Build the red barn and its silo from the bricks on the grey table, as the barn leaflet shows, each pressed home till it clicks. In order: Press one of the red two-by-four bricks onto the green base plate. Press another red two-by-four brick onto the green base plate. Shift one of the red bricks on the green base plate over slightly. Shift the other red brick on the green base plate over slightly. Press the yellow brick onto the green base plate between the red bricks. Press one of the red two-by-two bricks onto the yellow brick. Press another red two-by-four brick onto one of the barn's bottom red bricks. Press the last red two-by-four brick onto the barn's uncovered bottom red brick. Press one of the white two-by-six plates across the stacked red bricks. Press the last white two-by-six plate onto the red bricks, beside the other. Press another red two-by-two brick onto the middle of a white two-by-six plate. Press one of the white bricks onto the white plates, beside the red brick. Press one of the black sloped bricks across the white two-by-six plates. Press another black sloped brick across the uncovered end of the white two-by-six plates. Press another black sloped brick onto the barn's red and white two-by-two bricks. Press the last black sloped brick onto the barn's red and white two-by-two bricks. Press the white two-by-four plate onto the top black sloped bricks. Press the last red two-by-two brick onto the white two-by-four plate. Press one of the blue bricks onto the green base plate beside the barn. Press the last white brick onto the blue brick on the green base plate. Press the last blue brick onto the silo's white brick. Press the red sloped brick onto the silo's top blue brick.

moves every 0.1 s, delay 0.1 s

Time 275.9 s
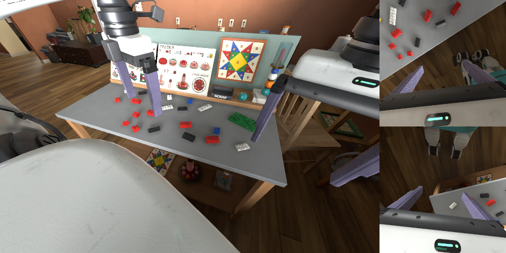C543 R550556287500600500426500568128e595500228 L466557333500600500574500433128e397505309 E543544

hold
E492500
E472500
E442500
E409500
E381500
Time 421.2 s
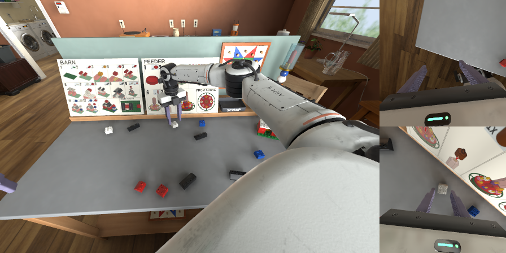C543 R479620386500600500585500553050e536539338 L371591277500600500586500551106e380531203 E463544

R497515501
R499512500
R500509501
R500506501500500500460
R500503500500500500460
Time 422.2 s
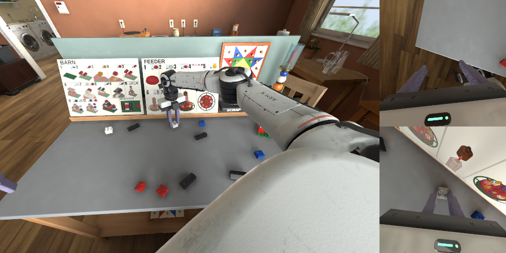C544 R479627386500600500585500552031e533544337 L371591277500600500586500551106e380531203 E463544

R502482500
R507467499500501500500
R530467497500506500500
R555478493500511500500
R565486492499514500500
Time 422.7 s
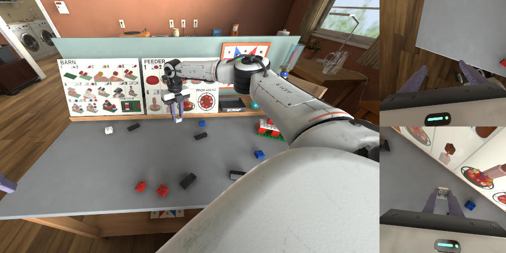C543 R488615386500600501588500547031e542537339 L371591277500600500586500551106e380531203 E463544

R564488492499513500500
R562489492499513499500
R563491492499513499500e554493485
R563492493499513500500
R562492492499513500500
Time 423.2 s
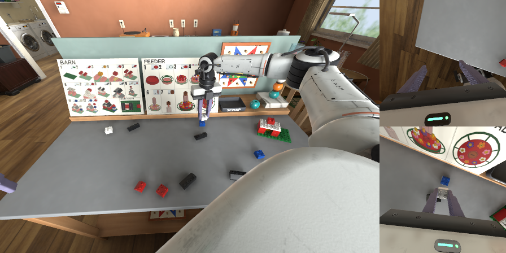C544 R522609381500600501597500524031e577532335 L371591277500600500586500551106e380531202 E463544

R562492492499512499500
R562493492499512499500
R562494493500513499500
R562494493500513499500
R562494493500512500500
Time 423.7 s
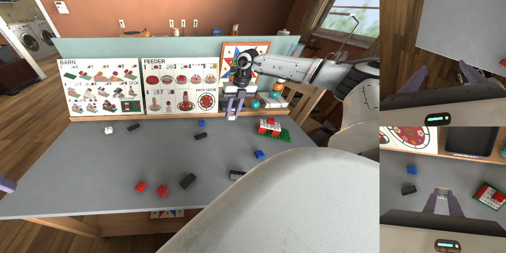C544 R556605377500600500600500500031e602535321 L371591277500600500586500551106e380531203 E463544

R562495492499512500500
R562497492499513499500
R561498493500513499500
R557499494500512499500
R551501493500510499500
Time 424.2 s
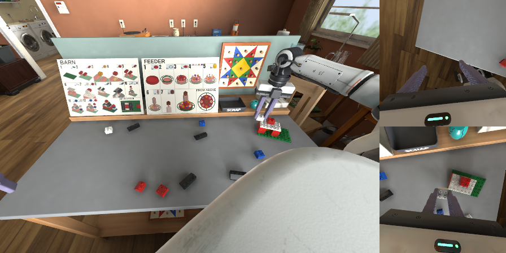C544 R589603373499600500597501476031e617540305 L371591277500600500586500551106e380531202 E463544

R537505495500507499500e507508486
R524507497500504499500
R511506500500502499500
R503506500
hold
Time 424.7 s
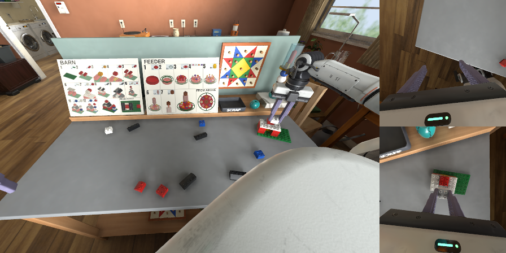C544 R604606372500600500594500467031e620544299 L371591277500600500586500551106e380531203 E463544

R499502500
hold
hold
R500500500
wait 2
R500502500
R500504500
